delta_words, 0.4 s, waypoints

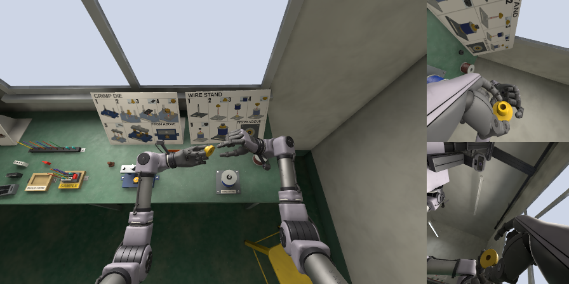R 30 548 260, -97 14 -20, -18 -97 15, 36, tips 15 11 124, 24 82 126, 5 44 74, -11 40 66, -27 38 59. L -20 563 259, 75 -61 -25, -63 -56 -53, 25, tips 15 -18 125, 23 -72 125, 5 -44 68, -12 -41 60, -28 -39 54. Base. Head 0 62. Camera 872, 0 88 47, 100 0 0

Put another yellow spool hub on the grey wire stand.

R right 0 open 1t500500500i500500500m500500501r500500500l500500499 L right 0 close 15t501495500i499505499m500501499r500500500l500500500 B524615498
